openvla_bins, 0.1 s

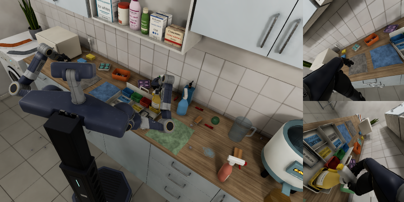R 48 -90 1476, 18 43 88, -80 -46 39, 19, tips 15 29 124, 24 63 126, 6 63 125, -11 43 56, -22 42 51. L -632 -243 1416, -6 72 70, -26 66 -70, 96, tips 15 12 123, 24 -105 124, 6 -106 125, -10 -40 66, -21 -38 60. Base. Camera 1197, 7 -71 -70

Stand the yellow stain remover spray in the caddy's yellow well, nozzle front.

128 128 128 128 128 128 11 128 128 128 128 128 128 128 128 128 128 128 128 128 128 128 128 128 128 128 128 128 255 128 128 128 128 128 128 128 128 128 128 128 128 128 128 128 128 128 128
